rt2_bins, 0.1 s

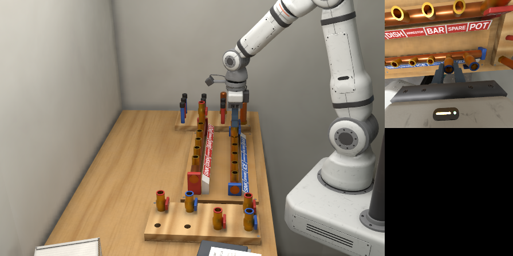R 455 -2 129, 0 0 -100, 54 -84 0, 23. Base. Camera -246 1136 749, 55 -71 -43, -80 -61 -2

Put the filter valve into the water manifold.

0 128 128 125 128 128 128 220 128 128 128
